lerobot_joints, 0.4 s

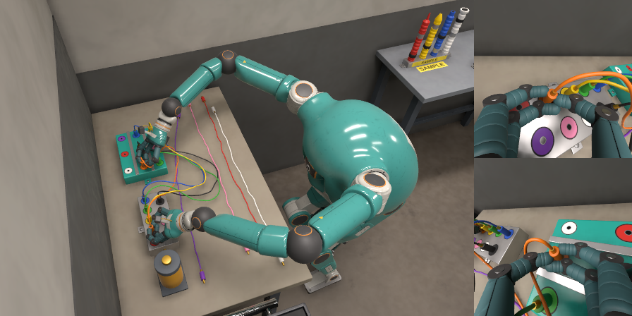R joints 116 80 -86 89 104 -29 107, 725 -224 58, 63 47 -62, 35 -88 -31, 0, tips 0 -8 129, 12 14 132, -12 -4 127. L joints 133 56 -104 83 -102 22 -32, 750 41 59, 65 -48 -59, -37 -88 30, 0, tips 0 9 130, 12 -13 132, -12 3 125. Torso joints 294. Base. Camera 708 741 1162, -22 -61 -76, -94 33 0
{"right_j1.pos": 116.4, "right_j2.pos": 80.5, "right_j3.pos": -85.7, "right_j4.pos": 88.7, "right_j5.pos": 104.3, "right_j6.pos": -29.4, "right_j7.pos": 107.4, "right_grip.pos": 0, "right_thumb_x.pos": 0.0, "right_thumb_y.pos": -7.8, "right_thumb_z.pos": 129.0, "right_index_x.pos": 11.5, "right_index_y.pos": 14.5, "right_index_z.pos": 132.1, "right_middle_x.pos": -11.5, "right_middle_y.pos": -4.0, "right_middle_z.pos": 126.9, "left_j1.pos": 132.9, "left_j2.pos": 56.5, "left_j3.pos": -104.3, "left_j4.pos": 83.5, "left_j5.pos": -101.6, "left_j6.pos": 22.4, "left_j7.pos": -31.7, "left_grip.pos": 0, "left_thumb_x.pos": 0.0, "left_thumb_y.pos": 9.0, "left_thumb_z.pos": 129.8, "left_index_x.pos": 11.5, "left_index_y.pos": -13.4, "left_index_z.pos": 131.6, "left_middle_x.pos": -11.5, "left_middle_y.pos": 3.0, "left_middle_z.pos": 125.3, "t1.pos": 294.3, "forward.pos": 0.0, "left.pos": 0.0, "turn_left.pos": 0.0}

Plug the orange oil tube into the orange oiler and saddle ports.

{"right_j1.pos": 120.4, "right_j2.pos": 75.9, "right_j3.pos": -87.1, "right_j4.pos": 82.2, "right_j5.pos": 105.4, "right_j6.pos": -43.6, "right_j7.pos": 105.6, "right_grip.pos": 0, "right_thumb_x.pos": 0.0, "right_thumb_y.pos": 14.0, "right_thumb_z.pos": 110.2, "right_index_x.pos": 11.5, "right_index_y.pos": -11.6, "right_index_z.pos": 116.4, "right_middle_x.pos": -11.5, "right_middle_y.pos": -13.6, "right_middle_z.pos": 118.3, "left_j1.pos": 131.1, "left_j2.pos": 54.6, "left_j3.pos": -101.6, "left_j4.pos": 78.0, "left_j5.pos": -84.0, "left_j6.pos": 28.4, "left_j7.pos": -52.4, "left_grip.pos": 0, "left_thumb_x.pos": 0.0, "left_thumb_y.pos": -13.9, "left_thumb_z.pos": 109.8, "left_index_x.pos": 11.5, "left_index_y.pos": 12.6, "left_index_z.pos": 115.6, "left_middle_x.pos": -11.5, "left_middle_y.pos": 9.9, "left_middle_z.pos": 119.8, "t1.pos": 293.5, "forward.pos": -0.1, "left.pos": -0.1, "turn_left.pos": 0.0}
